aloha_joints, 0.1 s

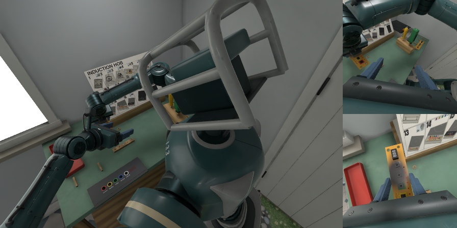R joints 98 14 -106 75 71 -79 94, 612 -90 892, 43 -24 -87, -49 -87 0, 49. L joints 83 49 -74 125 105 -42 -14, 376 -7 1025, 8 -86 -50, -100 -9 0, 86. Torso joints 315. Base. Camera -21 281 1488, 37 -65 -67, -88 -48 -3
[1.454, 0.862, -1.297, 2.178, 1.837, -0.738, -0.251, 0.79, 1.709, 0.239, -1.843, 1.303, 1.245, -1.385, 1.634, 0.44, 0.315, 0.000, 0.000, 0.000]

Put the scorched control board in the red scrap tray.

[1.454, 0.861, -1.297, 2.178, 1.838, -0.738, -0.251, 0.79, 1.622, 0.158, -1.851, 1.178, 1.192, -1.262, 1.509, 0.35, 0.315, 0.000, 0.000, 0.000]
